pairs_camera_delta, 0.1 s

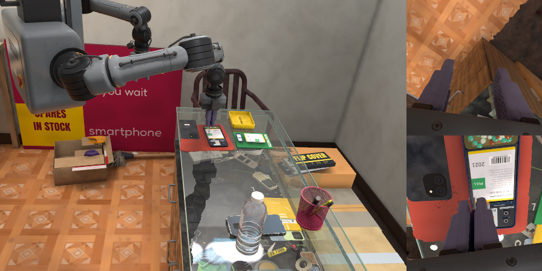R 27 -52 1479, -9 86 50, 96 -5 27, 9. L -295 -275 1746, -9 86 50, 82 -22 53, 50. Base. Camera 1723, 9 -86 -50

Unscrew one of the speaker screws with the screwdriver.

R: position x=+4 y=-4 z=+8 rotation rx=-2.5 ry=+24.0 rz=+13.9 grip=-9 | L: position x=+0 y=+0 z=+0 | base forward=+0 left=+0 turn_left=+0.0
